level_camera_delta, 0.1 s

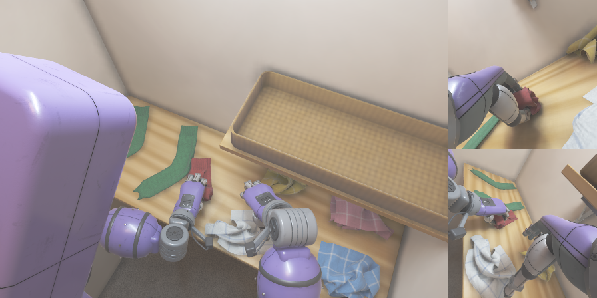R 36 786 258, 0 100 0, -40 0 92, 96, tips 15 -12 123, 21 106 124, 4 107 125, -13 107 122. L -113 926 375, 8 88 46, -16 47 -87, 20, tips 16 -33 122, 21 -66 124, 4 -70 124, -12 -69 121. Base. Camera 1748, -4 87 49, 100 5 0

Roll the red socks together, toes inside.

R500500500t500500500i500500500m500500500r500500500 L500501503504500499480t504467483i499521492m501512496r500503500 B500500500
